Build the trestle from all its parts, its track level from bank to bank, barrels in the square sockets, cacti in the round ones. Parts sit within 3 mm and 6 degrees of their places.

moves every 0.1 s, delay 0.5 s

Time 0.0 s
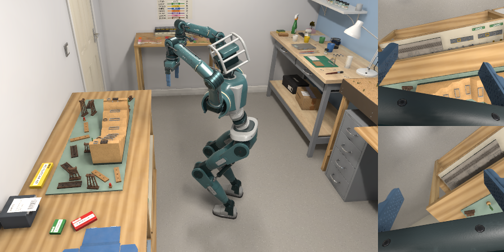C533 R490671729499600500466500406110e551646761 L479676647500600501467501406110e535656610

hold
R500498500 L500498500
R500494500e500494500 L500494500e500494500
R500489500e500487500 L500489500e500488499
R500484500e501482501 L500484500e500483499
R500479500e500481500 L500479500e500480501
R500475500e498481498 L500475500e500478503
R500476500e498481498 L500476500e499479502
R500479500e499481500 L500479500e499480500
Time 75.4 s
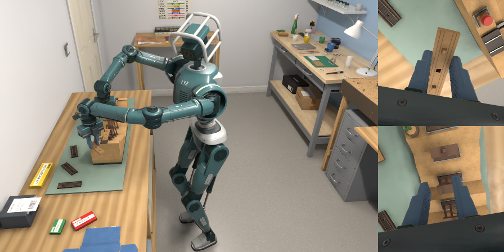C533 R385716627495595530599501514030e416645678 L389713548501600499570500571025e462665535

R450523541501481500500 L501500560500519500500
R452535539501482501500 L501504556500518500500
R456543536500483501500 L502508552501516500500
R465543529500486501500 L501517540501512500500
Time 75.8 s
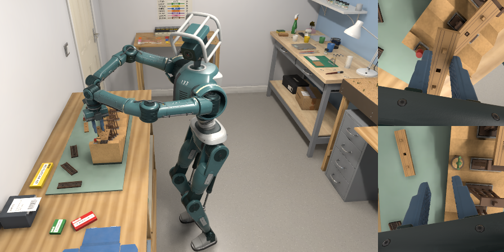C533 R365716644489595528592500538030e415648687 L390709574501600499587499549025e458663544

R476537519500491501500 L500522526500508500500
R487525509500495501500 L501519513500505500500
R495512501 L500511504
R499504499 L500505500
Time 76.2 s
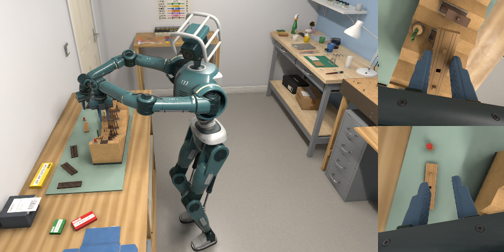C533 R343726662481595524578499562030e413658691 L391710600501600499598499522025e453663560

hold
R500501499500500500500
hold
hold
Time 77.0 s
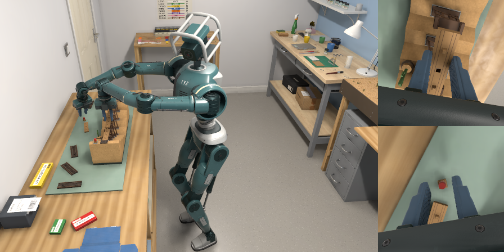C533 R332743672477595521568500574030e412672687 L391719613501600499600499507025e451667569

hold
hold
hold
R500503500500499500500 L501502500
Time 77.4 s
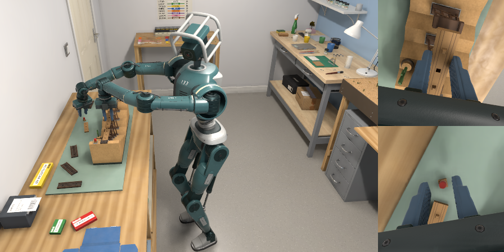C533 R332743672477595521568500574030e412672687 L391719613501600495600499507025e451667571

R500507500500498500500 L500504500500501500500
R500512500500498500500 L500506500
R500515500500497500500 L500506500
R500516500 L500505500
R500516500499498500500 L500504500
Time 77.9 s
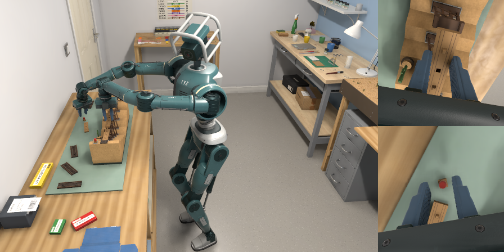C533 R332743672477595521568500574030e412672687 L391719613501600493600499508025e451666572

R500513499 L500504500
R500509500 L500504500
R500504500 L500503500
L500503500
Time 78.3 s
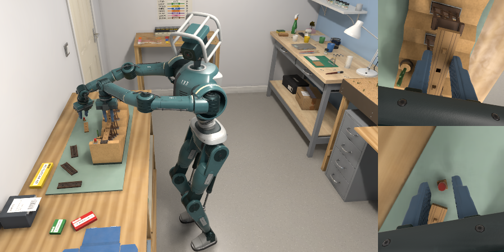C533 R332747671477595520565500576030e412675686 L392721613501600493600499507025e451668571

L500503500
R500502500
L500502500500500499500
hold
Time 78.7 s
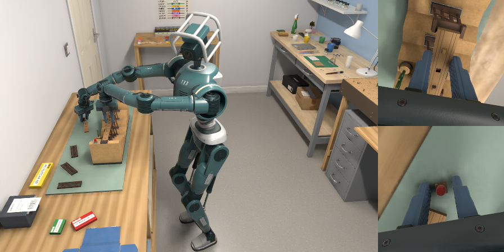C533 R332753671476595519564500577030e412679685 L392723613501600493600499507025e451669571

hold
R500498500
R500495500501500500479
R500495501
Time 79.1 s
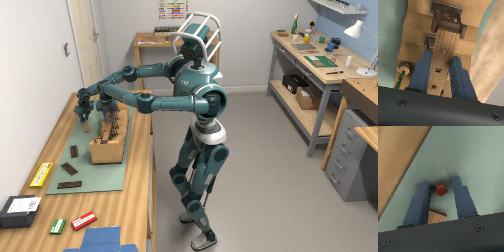C533 R332753671476595519564501577030e412679685 L392723613501600493600499507025e451669571

R500498501500500500500
R499499500
hold
hold
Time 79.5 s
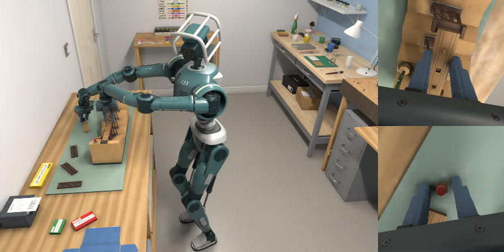C533 R332753671476595519564501577030e412678685 L392723613502600493600499507025e451669572

R500500501500500500495
hold
hold
hold
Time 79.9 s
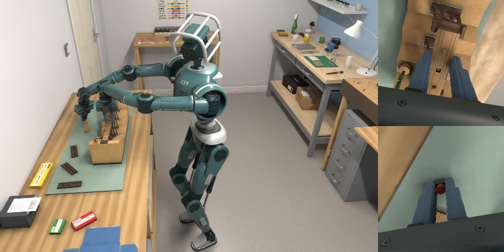C533 R332751671476595520564500577013e412677686 L392723613502600493600499507025e451669572

hold
hold
L500500500
hold
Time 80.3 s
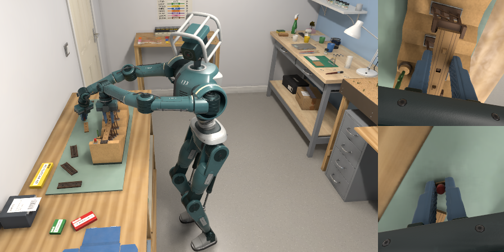C533 R332751672476595520564500577013e412677686 L392723613502600493600499507025e451669572

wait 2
R500497500 L500500500500500500510
R500492500 L500500500500500500509
R500482500
R500471500
R503460501500502500500 L500497500
R509454502500505499500 L500492500
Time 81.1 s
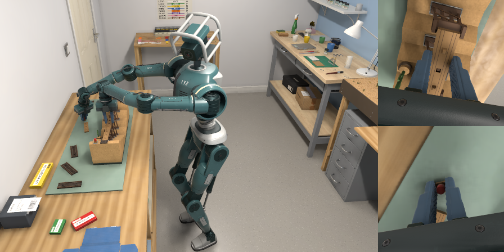C533 R332751671476595519564500577013e412677686 L392723613502600493600499507025e451669572

R522452506500512499500 L501481499
R536454509500520499500 L502473497500500500518
R550458513499527500500 L504475487
R559467515499531499500 L508483474501500501500
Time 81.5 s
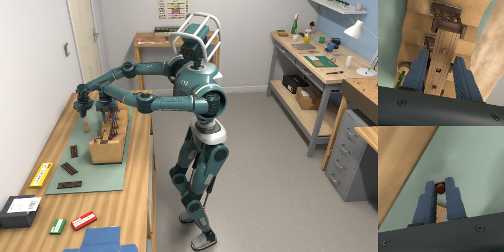C533 R332743671476595520564500577013e412672689 L392723613502600493600499507034e451669572

R560480515500532499500e519480535 L513492457502501501500
R555491513500530499500e517486528 L517498446503501500500
R543498510500524498500e512495521 L518500442503501500500
R530500507500517498500 L517500445503501500500
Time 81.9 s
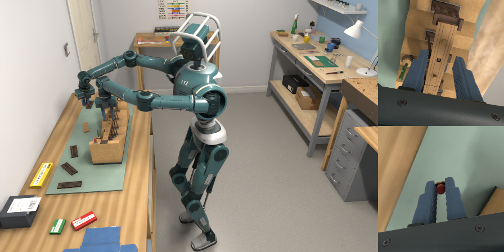C533 R339725673479595523573500568013e415657700 L392717612502600493600499507035e451665571

R516503504500509499500 L514500455502501500500
R506505501 L511501468501500500500
L506501483501500500500
L501501494
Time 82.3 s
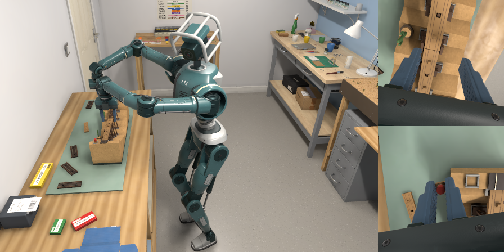C533 R367713680491595529597502524013e423648716 L397711595501600496600499507052e455663550

L500501499
hold
hold
hold
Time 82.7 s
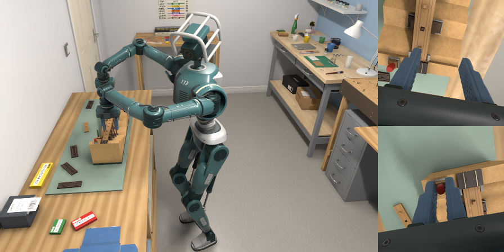C533 R375714682497596529600500508013e426648721 L404711575500600499600500505052e464664531

R500502499500501500500
R500504499
R500503499
R500502500
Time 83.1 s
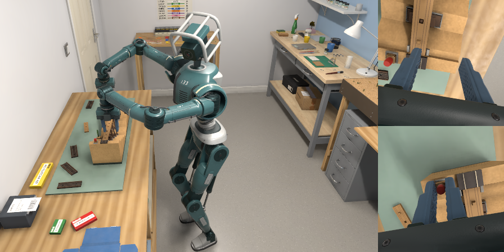C533 R375714682498596529600500508013e426648721 L404711573500600500600500505052e465665530

R500503500
R500504500
R500504500
R500504500
R500504500
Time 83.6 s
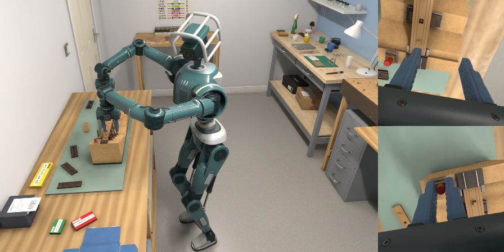C533 R375715682498596530600500508013e425648720 L404711573500600500600500505052e465665530

R500503500
R500502500
hold
hold
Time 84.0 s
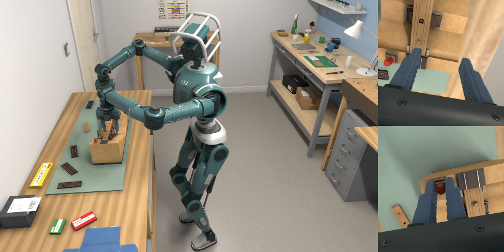C533 R375716682498596529600500508013e425649720 L404711573500600500600500505052e465665530

R500501500
R500502500
hold
hold
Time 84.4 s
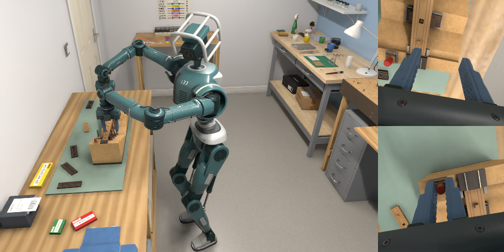C533 R375718682498596529600500508013e425650720 L404711573500600500600500505052e465665530

R500500500
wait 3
R500500500500500500510
R500500500500500500509
hold
hold
R500499500
R500496500
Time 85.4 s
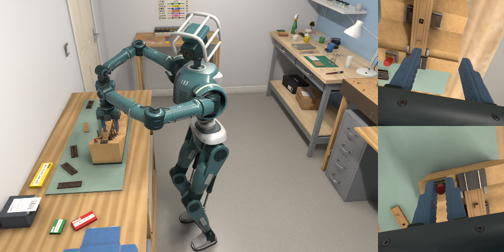C533 R375718682498596529600500508014e425650720 L404711573500600500600500505052e465665530

R500490500
R500482500
R501478499
R503483498499500500500
R508491493498498500500
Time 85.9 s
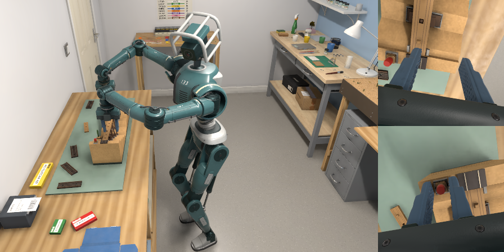C533 R375718682498596530600500508022e425650720 L404711573500600500600500505052e465665530

R519496485496496499500
R531499476494495499500
R540500469492494499500
R546500465491492498500e505497506
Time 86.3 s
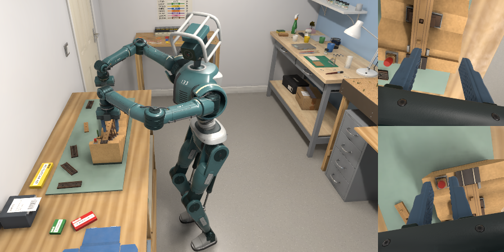C533 R375710681498596529600500508022e426647721 L404711573500600500600500505052e465665530

R549501462491492498500e503495502
R549501463491492498500e501497499
R547500464490492497500e499498497
R541500469491493497500e498497495
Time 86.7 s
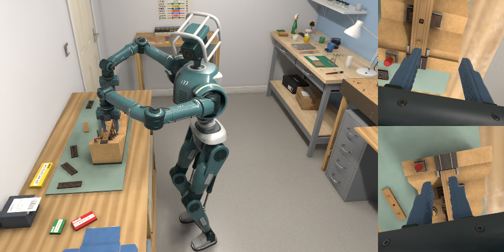C533 R386708673497597522599500514022e428647723 L404711573500600500600500505052e465665530

R531500477494495497500
R519500485496497498500
R509501492
R502501498499499499500
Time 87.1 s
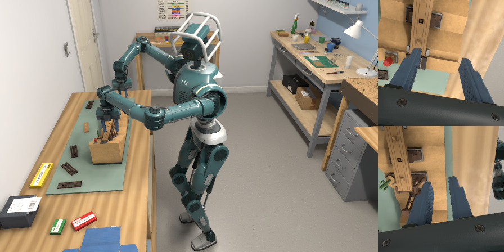C533 R407709657497600509596501526022e429645724 L404711573500600500600500505052e465665530

hold
R500500500
hold
hold
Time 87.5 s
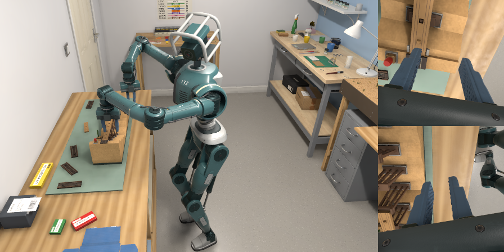C533 R419709648499600500594500533022e428644722 L404711573500600500600500505052e465665530

B500499499
B499496496
B498492491
B496487486
B494483482
B493478477
B492474473
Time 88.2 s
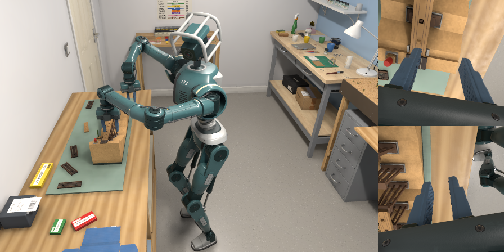C533 R419709648500600500594500533022e428644722 L404711574500600500600500505052e465665530

B491471469
B490469466
B490467464
B489466463
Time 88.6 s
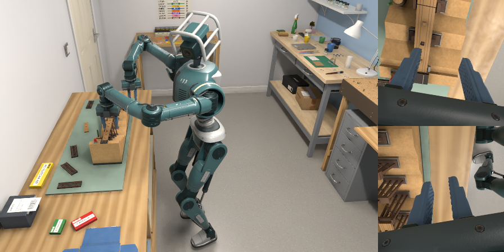C533 R419709658500600500596500530022e431644731 L401711584500600500600500501052e461665538

B489464461
B488464461
B488464461
B489466462
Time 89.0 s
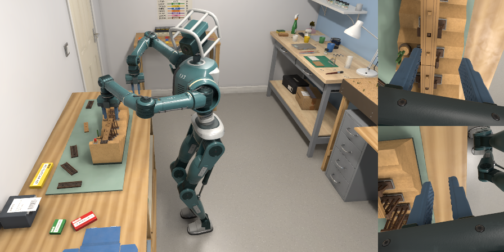C533 R422709680500600500598500520022e441644752 L397711608500600500600500492052e452665557

B490467464
B491470467
B491472470
B492475474
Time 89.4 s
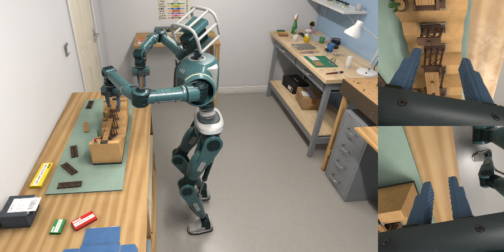C533 R428709708500600500600500509022e455644778 L395711640500600500598500480052e443665583

B494479478
B495484482
B496488486
R500500499 B498492492
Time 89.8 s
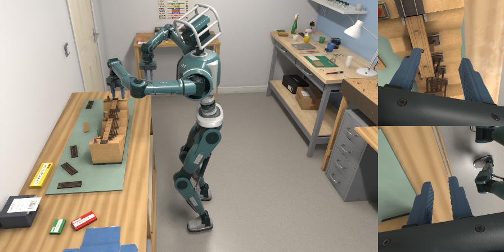C533 R436709734500600500600500498022e471644799 L396711669500600500595500469052e437665607

B500497497
B502497496
B505493491
B509487484
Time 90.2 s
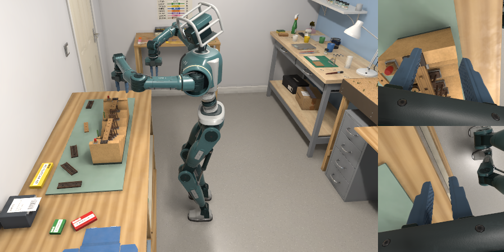C533 R444709749500600500600500490022e483644812 L398711688500600499593500463052e436665623

B512481477
B515476471
B518472467
B520469463
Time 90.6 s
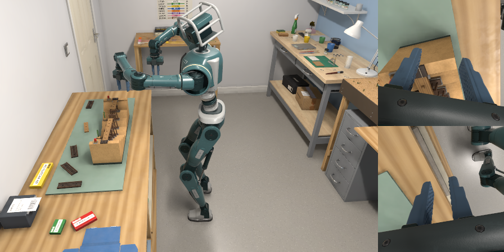C533 R445709753500600500599500489022e486644816 L399711693500600500592500461052e435665627

B521467460
B522465457
B523464456
B523464456
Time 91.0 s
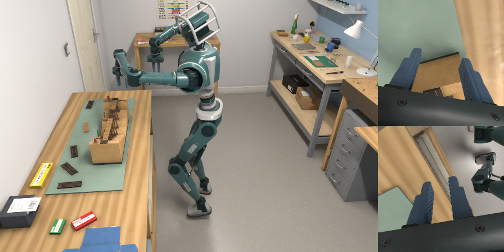C533 R445709767500600500598500482022e490644826 L395711710500600500589500455052e426665642

B522465457
B521466459
B520468462
B518472466
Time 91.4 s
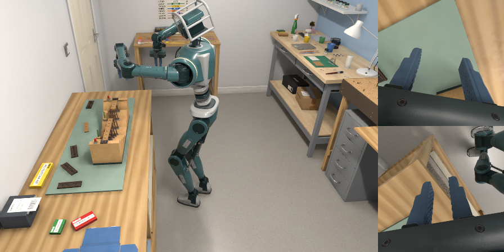C533 R447709792500600500595500470022e499644846 L390711742500600500583500444052e413665671

B516476471
B513480475
B510485481
B506491488
